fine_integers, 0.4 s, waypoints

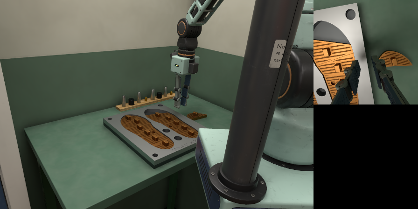R 489 156 933, 0 1 -100, 69 -72 -1, 28. Base. Camera -376 280 1284, 92 -3 -39, -1 -100 5
48926,15551,93251,-29071,-11637,-62,2760,0,0,0

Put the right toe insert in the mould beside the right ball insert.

51173,8918,92786,-28682,-12887,-59,2742,43,4,1
